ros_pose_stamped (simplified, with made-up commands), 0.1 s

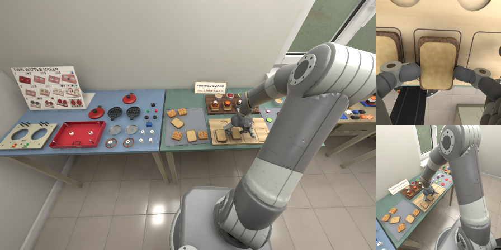R 523 -125 51, 1 -3 -100, 7 -100 3, 45, tips 0 -37 159, 30 96 175, 0 32 160, -30 103 173. Base. Camera 15 159 778, 61 2 -79, 4 -100 0
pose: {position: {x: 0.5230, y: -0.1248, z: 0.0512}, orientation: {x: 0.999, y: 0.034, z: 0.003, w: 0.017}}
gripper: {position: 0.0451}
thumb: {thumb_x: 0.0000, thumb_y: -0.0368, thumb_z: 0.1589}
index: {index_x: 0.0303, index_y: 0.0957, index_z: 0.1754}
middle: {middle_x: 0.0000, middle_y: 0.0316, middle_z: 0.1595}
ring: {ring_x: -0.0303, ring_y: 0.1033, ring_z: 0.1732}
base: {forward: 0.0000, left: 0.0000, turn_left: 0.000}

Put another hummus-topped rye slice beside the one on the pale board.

pose: {position: {x: 0.5231, y: -0.1248, z: 0.0436}, orientation: {x: 0.999, y: 0.035, z: 0.003, w: 0.018}}
gripper: {position: 0.0305}
thumb: {thumb_x: 0.0000, thumb_y: -0.0329, thumb_z: 0.1572}
index: {index_x: 0.0303, index_y: 0.0962, index_z: 0.1754}
middle: {middle_x: 0.0000, middle_y: 0.0260, middle_z: 0.1571}
ring: {ring_x: -0.0303, ring_y: 0.1085, ring_z: 0.1696}
